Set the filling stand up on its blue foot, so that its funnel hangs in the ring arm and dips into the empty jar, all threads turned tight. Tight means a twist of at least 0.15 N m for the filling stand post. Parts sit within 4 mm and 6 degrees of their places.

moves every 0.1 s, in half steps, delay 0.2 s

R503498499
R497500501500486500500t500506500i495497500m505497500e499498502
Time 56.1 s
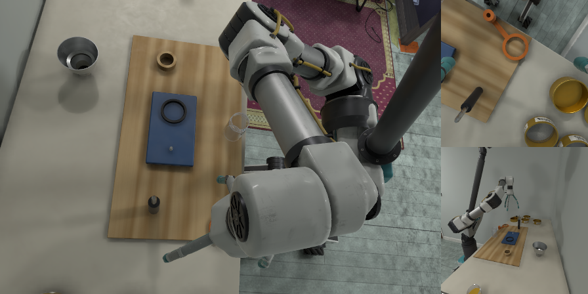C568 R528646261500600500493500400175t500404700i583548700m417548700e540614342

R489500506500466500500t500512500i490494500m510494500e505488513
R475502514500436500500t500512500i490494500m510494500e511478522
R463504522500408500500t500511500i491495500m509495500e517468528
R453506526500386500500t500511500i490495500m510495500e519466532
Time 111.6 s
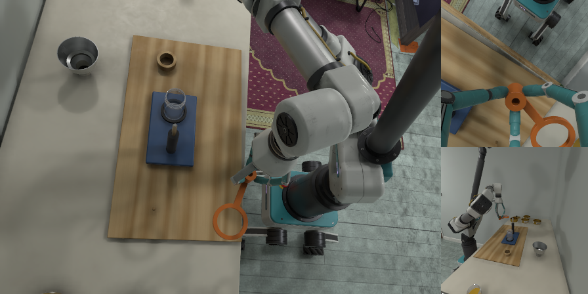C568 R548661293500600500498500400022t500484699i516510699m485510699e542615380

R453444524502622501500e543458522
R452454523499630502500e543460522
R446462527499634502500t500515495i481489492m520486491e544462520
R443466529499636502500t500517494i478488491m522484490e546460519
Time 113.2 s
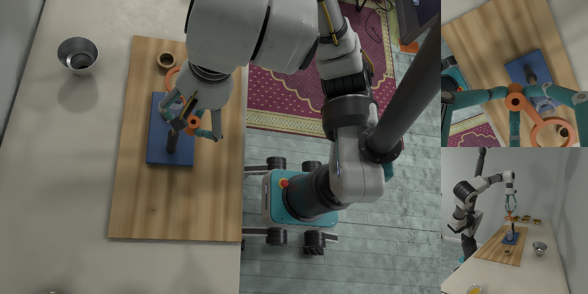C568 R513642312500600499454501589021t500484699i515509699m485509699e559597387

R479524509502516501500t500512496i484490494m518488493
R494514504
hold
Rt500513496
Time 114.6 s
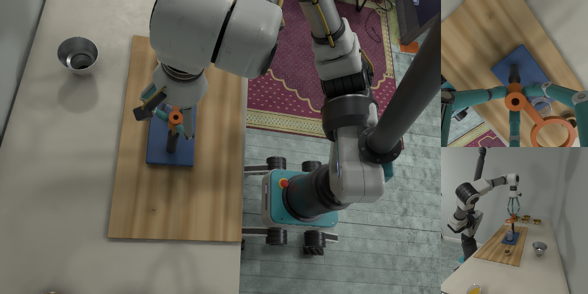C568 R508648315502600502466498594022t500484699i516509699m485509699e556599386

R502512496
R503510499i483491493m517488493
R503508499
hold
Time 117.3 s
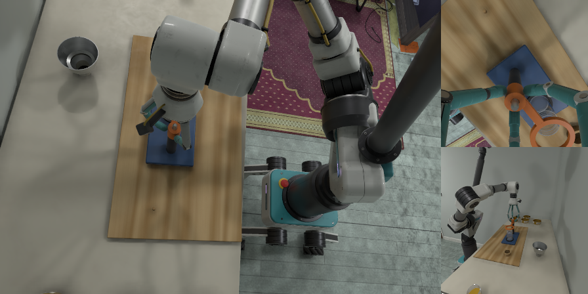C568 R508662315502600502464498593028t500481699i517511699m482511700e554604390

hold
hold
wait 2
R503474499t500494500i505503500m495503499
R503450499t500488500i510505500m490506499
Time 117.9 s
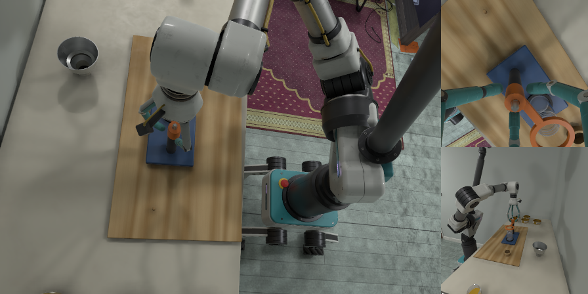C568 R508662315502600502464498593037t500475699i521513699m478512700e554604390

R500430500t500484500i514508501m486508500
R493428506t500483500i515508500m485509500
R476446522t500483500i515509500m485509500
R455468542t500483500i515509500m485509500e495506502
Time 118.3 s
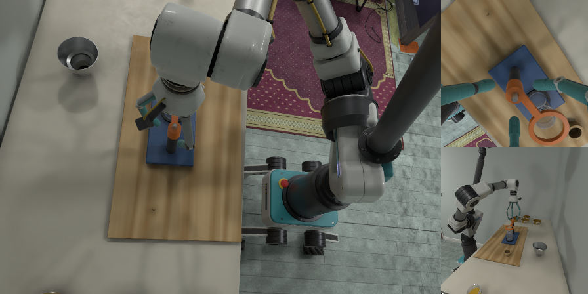C568 R508655315502600502464499593065t500461699i533519700m466519699e555602389

R428496566499500502500t500483500i516509500m485509500
R407520585t500488500m489506500
R393536599498500504500
R385544607i502501500
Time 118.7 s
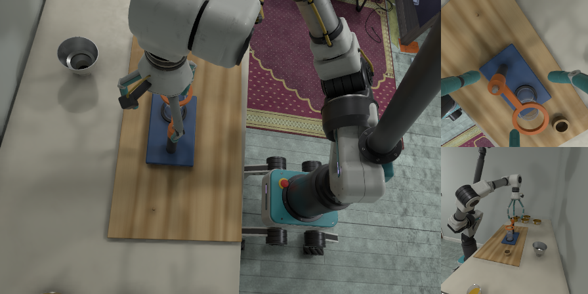C568 R498651324501600502464499593114t500436699i554532699m445532699e554604390

R385546608e469550522
R385548608500500504500
R385548608
R385548608
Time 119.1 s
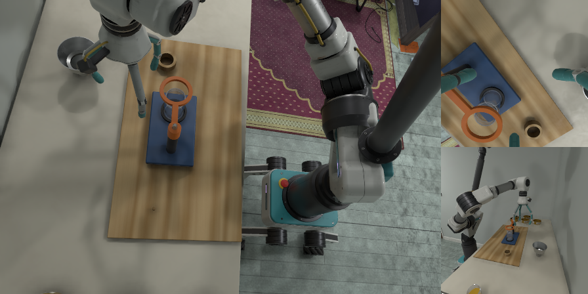C568 R480658340501600501464500593117t500435699i556532699m444532699e549611394

R385548608500500504500
R386548605
R396546596
R411544585500500504500e456544458
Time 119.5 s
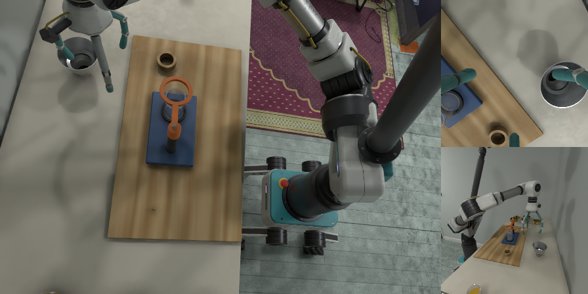C568 R464665355500600500464500593117t500435699i556533699m444532699e545617395

R435542564
R457536543
R476524522501500503500
R490512509
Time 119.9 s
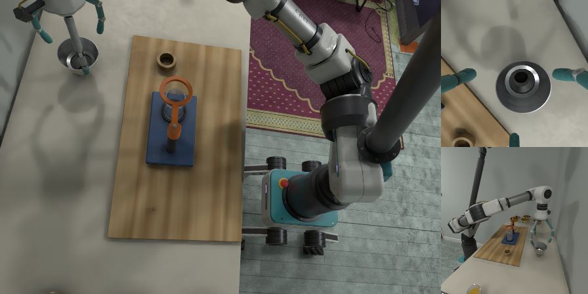C568 R450673369499600500464500593117t500435699i556533699m444532699e538625389

hold
hold
hold
hold
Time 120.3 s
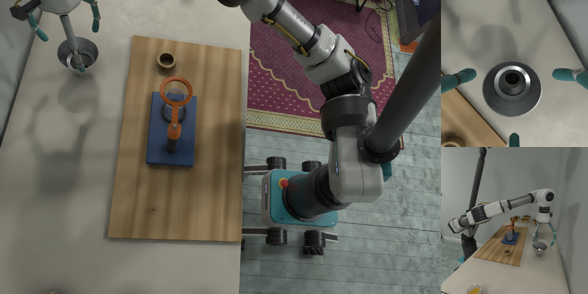C568 R448675371498600500464499593117t500435699i556533699m444532699e538626389

R503522497501500498500
R506544496t500503500i497499500m503499500
R507560494t500505500i496497500m505498500
R507556494499500497500t500505500i496497500
R508538497t500502500
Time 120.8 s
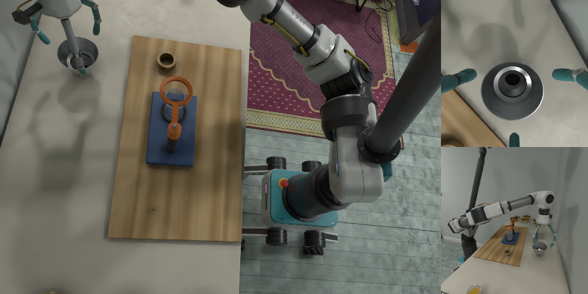C568 R448680370499600500464499593112t500437699i554531699m446531699e537628391

Rt500507500i491495500m508495500
Rt500502500i497499500m502498500
R503500497t500507500i492496500m508495500
Rt500498500i503502500m497502500
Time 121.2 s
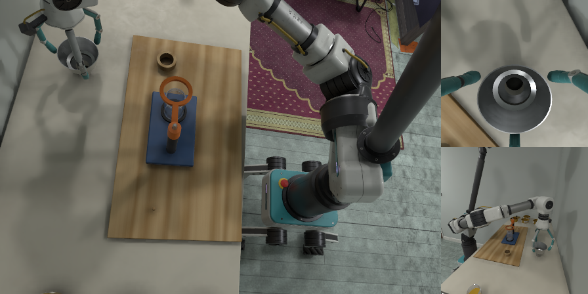C568 R449685370500600500464500593097t500444699i547527699m453528699e537631393

hold
Ri505503500
Rm498501500
Rt500505500i496497500m504497500
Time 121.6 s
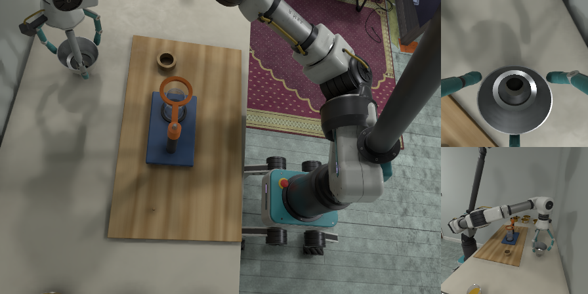C568 R449685370500600500464500593103t500442699i550529700m450529699e537631393

Ri496497500
Rt500505500i496498500m504497500
Rt500505500i495498500m504498500
Rt500505500m504498500
Rt500505500i496497500m504498500
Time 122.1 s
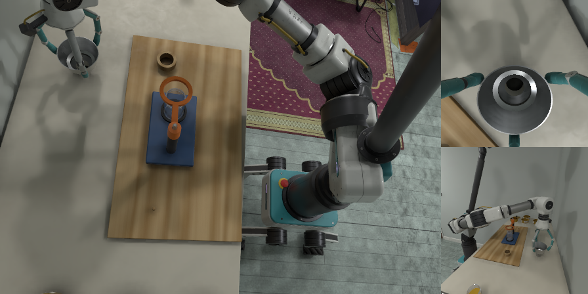C568 R449685370500600500464500593094t500447699i546526700m454526699e537631393

Rt500505500i496497500m504498500
Rt500505500i496497500m504498500
Rt500499500i500500499m501500500
Rt500504499i494497499m506497499
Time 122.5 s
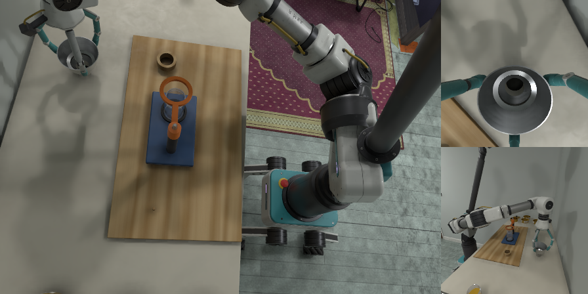C568 R449685370500600500464500593084t500453700i542524700m458524700e537631393

Rt500509499i489493499m511493499
Rt500511499i486492499m513492499
hold
Rm513493498
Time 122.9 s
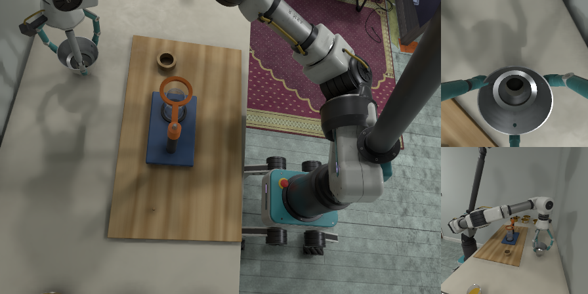C568 R449685370500600500464500593081t500454699i541524699m459524699e537631393

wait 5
R504494500
hold
hold
R503496497
hold
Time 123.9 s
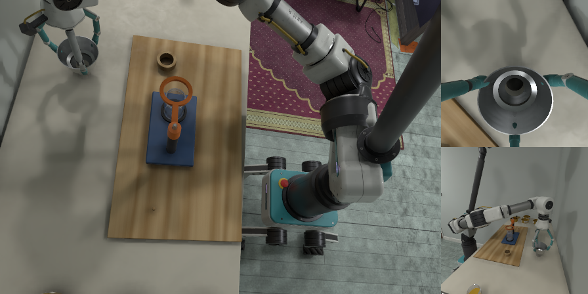C568 R449685370500600500464500593081t500454699i541524699m460524699e537631393

hold
R503468497
R503436497500502500500e494478457
R511396494500504500500e496460440
R525372486502506501500
R557366471502510501500
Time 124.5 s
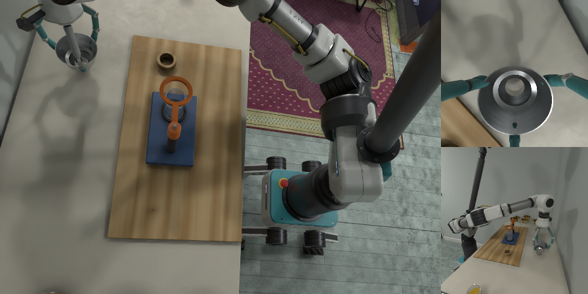C568 R449678370500600500465500594081t500454699i541524699m460524699e537627390

R589372456502514501500
R622388444500518500500e559436552
R645404436500520500500e570440567
R656424430499520497500e576446568
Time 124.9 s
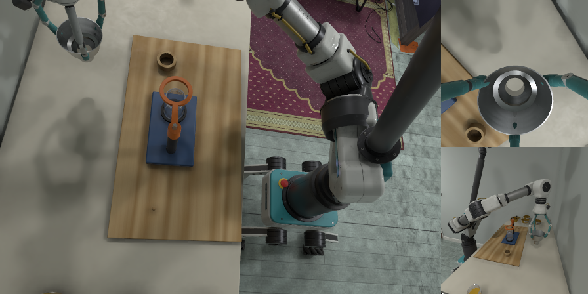C568 R459659365499600500471500596081t500454699i541524699m460524699e543617391

R663438424499522497500e571452559
R665446423499524497500e572454551
R665454423499526497500e568456541
R655466427499522497500e563460532
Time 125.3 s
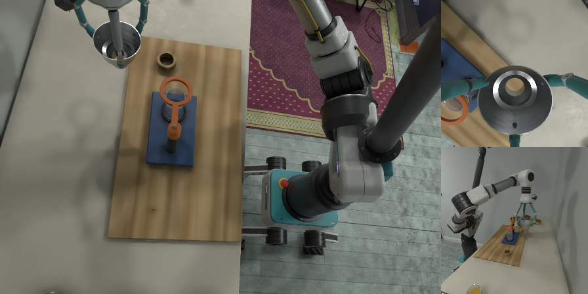C568 R483648354499600500482500598081t500454699i541524699m460524699e556608401

R637482435499516497500e551472527
R602502451499510497500e536486523
R569518468e520498521
R537520483
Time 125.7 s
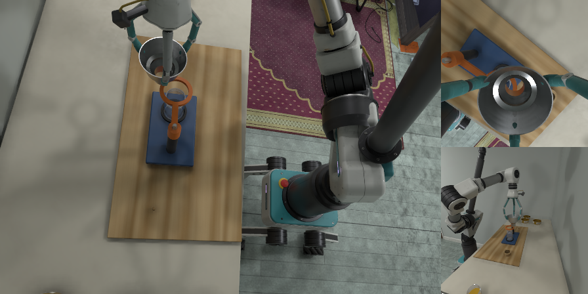C568 R504644343499600500491500600081t500454699i541524699m460524699e565602405

hold
R509504495
hold
hold
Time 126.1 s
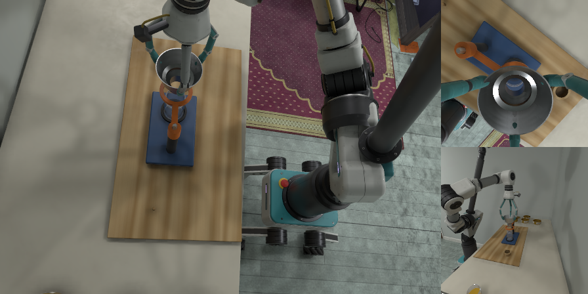C568 R509647341500600500492500600081t500454699i541524699m460524699e567602407

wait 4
R502498496
hold
hold
R501516498
R501534498
R501546498503500499500
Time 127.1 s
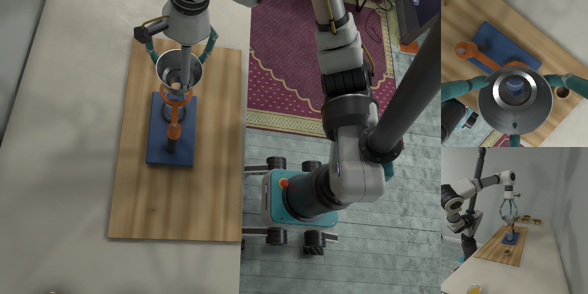C568 R509647341500600499492501600081t500454699i541524699m460524699e566602407

R501546498
R502540496
R503534497
R503530497
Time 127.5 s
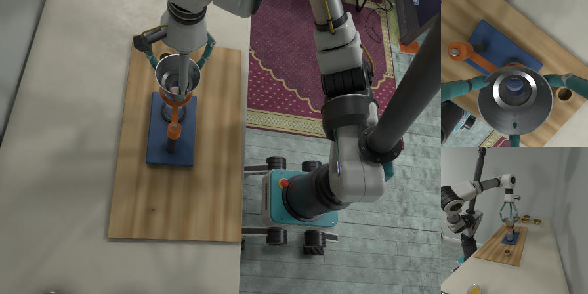C568 R508653341501600500492500600081t500454699i541524699m460524699e565604408

R503526497
hold
R502508496
hold
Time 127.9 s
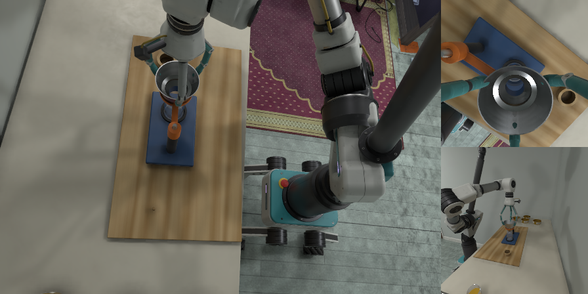C568 R509659341501600501492500600081t500454699i541524699m460524699e564607410

hold
R503498499
hold
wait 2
Rt500504499i493496499m506496499
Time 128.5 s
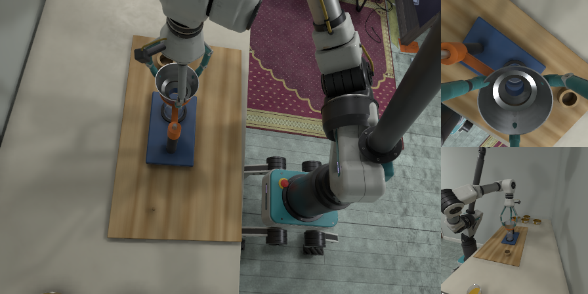C568 R508660341501600500492500600081t500454699i541524699m460524699e564607410

Rt500501500i500500501m500500501
Rt500499500i501500500m499501500
Rt500498500i501501500m499501500
Rt500498500i502501499m499501499
Rt500497500i502501500m498501500
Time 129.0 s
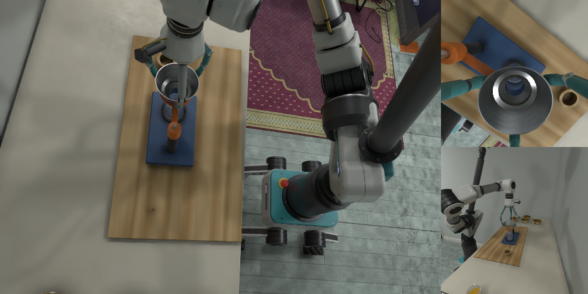C568 R509660341501600500492500600085t500452699i543525700m458525700e564607410

Rt500492500i507504500m493504500
Rt500489500i508504500m492504500
Ri506503500
hold
hold
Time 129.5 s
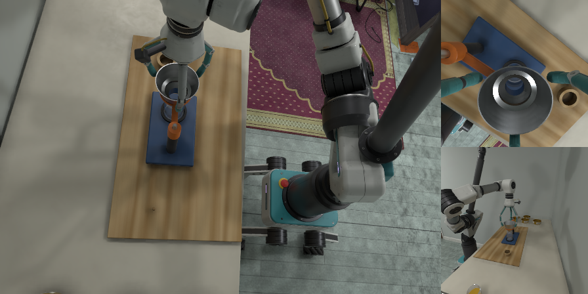C568 R509660341501600500492500600102t500442699i550529699m451529700e564607410

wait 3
R502474496t500495500i504503500m495503500
R502448496t500498500i502501500m497501500e508482486
R502412496t500494500i506504500m494504500
R503388497t500494500i506503500m494503500
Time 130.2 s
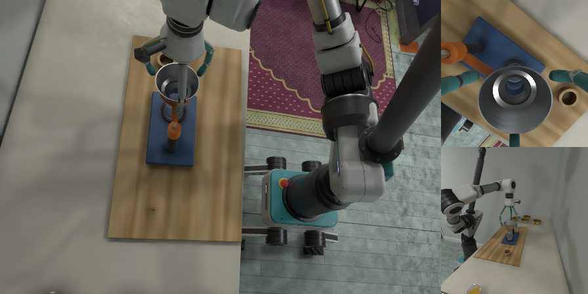C568 R508659341501600500492500600111t500438699i553531700m447531699e564607410

R503378499i505503500m495503500
R503384499499500502500
R503404497
R503426497
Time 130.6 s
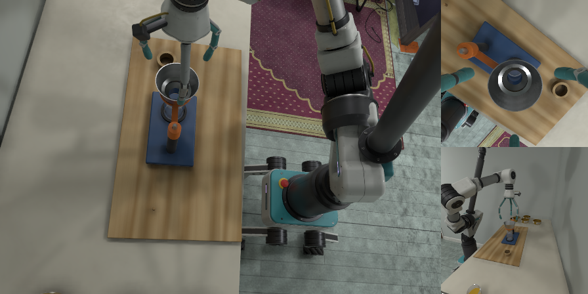C568 R508641341501600500493500600124t500432699i559534700m441534699e566600404

R503454497
hold
hold
hold
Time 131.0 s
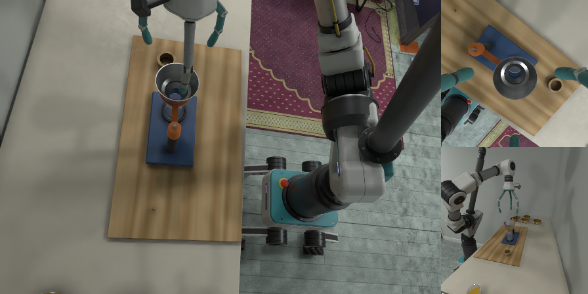C568 R508632341500600500492500600124t500431699i559534700m441534699e567598400

hold
hold
hold
hold
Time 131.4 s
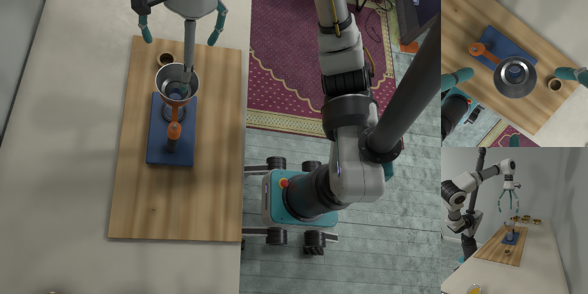C568 R508631341500600500492500600124t500431699i559534700m441534699e567597400

hold
hold
hold
hold
